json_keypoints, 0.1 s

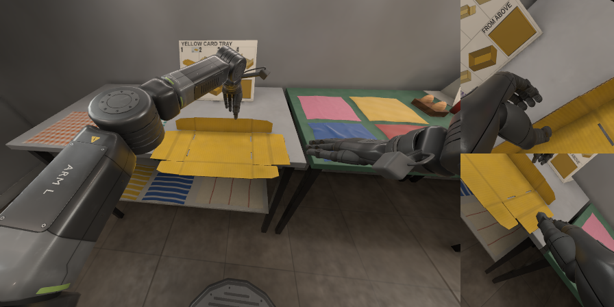R 409 -213 953, 0 0 -100, 93 38 0, 29, tips 56 103 74, 26 141 101, 5 154 102, -18 145 97, -40 123 85. L 730 48 928, -9 0 -100, -100 -3 9, 42, tips 15 -18 124, 21 -75 126, 4 -75 125, -12 -76 122, -27 -78 110. Base. Head 6 36. Camera 164 7 1264, 70 9 -71, 10 -99 -2
{"right": {"points": [409.5, -212.5, 1073.5, 386.5, -221.7, 953.6, 431.6, -203.4, 953.4], "thumb": [56.0, 103.4, 74.2], "index": [26.4, 140.5, 100.7], "middle": [4.7, 153.7, 101.7], "ring": [-17.8, 145.1, 97.3], "little": [-39.5, 122.9, 84.8]}, "left": {"points": [740.6, 48.0, 1047.5, 698.8, 47.0, 930.9, 760.3, 48.7, 925.2], "thumb": [14.9, -18.1, 124.4], "index": [20.9, -74.9, 125.8], "middle": [4.3, -74.8, 125.3], "ring": [-12.4, -75.5, 121.6], "little": [-27.5, -77.9, 109.6]}, "base": [0.0, 0.0, 0.000], "head": [0.106, 0.627]}

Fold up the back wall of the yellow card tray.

{"right": {"points": [407.9, -207.9, 1073.2, 384.8, -217.2, 953.3, 430.1, -198.7, 953.1], "index": [27.1, 143.3, 97.1], "middle": [4.7, 153.8, 101.7], "ring": [-18.0, 144.3, 97.6], "little": [-39.5, 123.0, 84.6]}, "left": {"points": [736.8, 49.8, 1047.4, 699.4, 50.2, 930.1, 753.9, 50.3, 925.5], "thumb": [14.9, -24.1, 124.4], "index": [20.9, -68.9, 125.8], "middle": [4.3, -69.8, 125.3], "ring": [-12.5, -70.5, 121.6], "little": [-27.5, -74.9, 109.6]}, "base": [-0.1, 0.0, 0.000]}
